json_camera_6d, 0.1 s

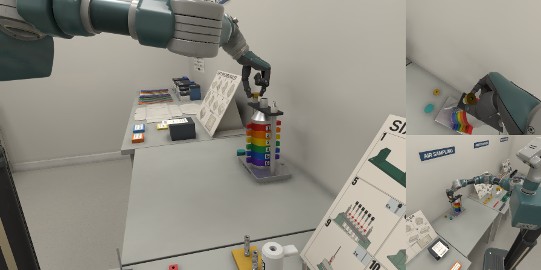R 173 -137 864, 5 95 31, 98 -11 16, 14, tips 15 26 125, 16 65 125, 6 45 69, -10 42 62, -22 41 56. Base. Camera 388, -5 -95 -31
{"arm": {"position": [0.173, -0.137, 0.864], "rotation": [-0.185, -0.292, 0.938, 0.981, -0.108, 0.160], "gripper": 0.014, "thumb": [0.015, 0.026, 0.125], "index": [0.016, 0.065, 0.125], "middle": [0.006, 0.045, 0.069], "ring": [-0.010, 0.042, 0.062], "little": [-0.022, 0.041, 0.056]}, "base": [0.000, 0.000, 0.000]}

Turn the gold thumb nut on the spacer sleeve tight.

{"arm": {"position": [0.173, -0.138, 0.865], "rotation": [-0.185, -0.293, 0.938, 0.981, -0.107, 0.160], "gripper": 0.012, "thumb": [0.018, 0.025, 0.124], "index": [0.015, 0.068, 0.125], "middle": [0.006, 0.045, 0.069], "ring": [-0.010, 0.042, 0.062], "little": [-0.022, 0.041, 0.056]}, "base": [0.000, 0.000, 0.000]}
